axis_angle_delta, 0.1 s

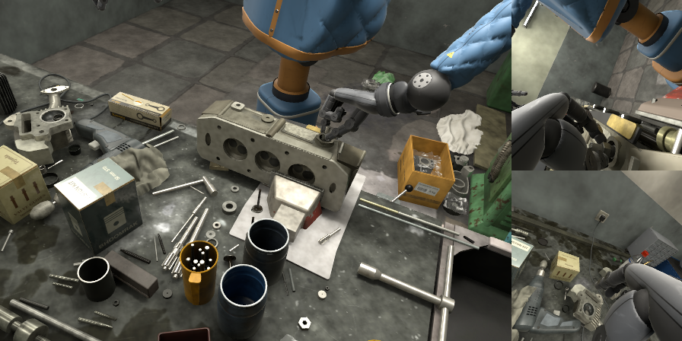R 524 79 366, 0 0 -100, 100 0 0, 96, tips 17 -13 122, 29 106 123, 6 107 125, -18 107 121. L 219 424 180, 44 -14 -89, -10 97 -20, 1, tips 15 -34 123, 24 -58 124, 6 -45 63, -14 -43 57. Camera 712 892 647, -42 -61 -68, -87 49 9

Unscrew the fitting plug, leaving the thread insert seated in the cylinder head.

right position: 0.0 0.0 0.0
left position: 0.0 0.2 -0.1; rotation: 0.18 0.04 0.98 0.4; gripper: 0.0; thumb: 1.6 -3.7 -1.9; index: -0.3 3.4 -2.0; ring: 0.0 0.0 0.0
